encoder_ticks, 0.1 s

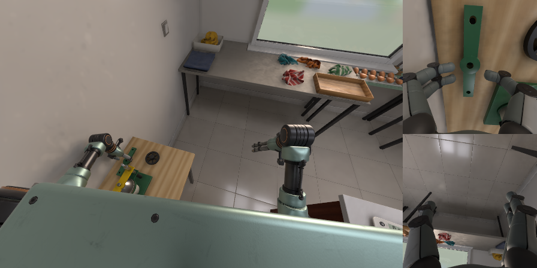R joints 0 7 126 0 -110 -89, 437 -283 264, 27 -11 -96, 1 99 -11, 126, tips 0 -75 146, 12 74 147, -12 74 147. L joints -1 39 68 41 -73 69, 378 528 42, 0 0 -100, -12 -99 0, 47, tips 0 33 129, 12 -32 131, -12 -32 131. Torso joints 896. Base. Camera 121 9 843, 53 6 -85, 12 -99 0
2045,2130,3487,2053,793,1036,126,0,-75,146,12,74,147,-12,74,147,2040,2487,2823,2515,1223,2829,47,0,33,129,12,-32,131,-12,-32,131,896,0,0,2048

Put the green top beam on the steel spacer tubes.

2046,2130,3487,2054,793,1036,126,0,-75,146,12,74,147,-12,74,147,2049,2477,2802,2507,1232,2818,47,0,32,129,12,-32,131,-12,-32,131,896,0,0,2048
